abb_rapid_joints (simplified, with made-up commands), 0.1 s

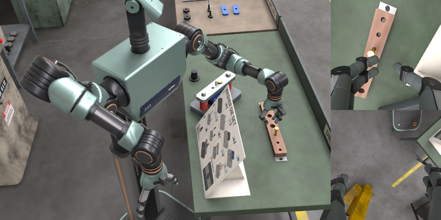R joints -7 147 123 -41 56 111, 398 -332 1360, 0 0 -100, 0 100 0, 126, tips 0 -75 146, 12 74 147, -12 74 147. L joints -2 44 111 44 -103 73, 401 409 1073, 0 4 -100, -52 -85 -3, 24, tips 0 21 145, 12 -20 147, -12 -20 147. Torso joints 940. Base. Camera 893 -761 2358, -50 51 -70, 76 65 -7
T_ROB_R: MoveAbsJ [-7.0,146.6,123.2,-40.9,56.1,111.1], v10, fine, tool0;
T_ROB_R: g_MoveTo 126.1;
T_ROB_R: Set_thumb [0.0,-74.9,145.6];
T_ROB_R: Set_index [11.5,73.7,146.7];
T_ROB_R: Set_middle [-11.5,73.7,146.7];
T_ROB_L: MoveAbsJ [-2.5,44.4,111.4,43.7,-102.9,73.5], v10, fine, tool0;
T_ROB_L: g_MoveTo 24.2;
T_ROB_L: Set_thumb [0.0,21.2,145.3];
T_ROB_L: Set_index [11.5,-20.2,146.6];
T_ROB_L: Set_middle [-11.5,-19.9,146.8];
Set_torso [940.1];
Set_base [0.0,0.0,0.0];

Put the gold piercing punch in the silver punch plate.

T_ROB_R: MoveAbsJ [-6.9,146.5,123.3,-41.0,56.2,111.2], v10, fine, tool0;
T_ROB_R: Set_index [11.5,73.6,146.8];
T_ROB_R: Set_middle [-11.5,73.6,146.8];
T_ROB_L: MoveAbsJ [-1.2,44.0,105.6,42.1,-100.0,84.6], v300, fine, tool0;
T_ROB_L: g_MoveTo 24.7;
T_ROB_L: Set_thumb [0.0,21.5,145.4];
T_ROB_L: Set_index [11.5,-20.5,147.0];
T_ROB_L: Set_middle [-11.5,-20.2,146.9];
Set_base [0.1,-0.1,0.0];
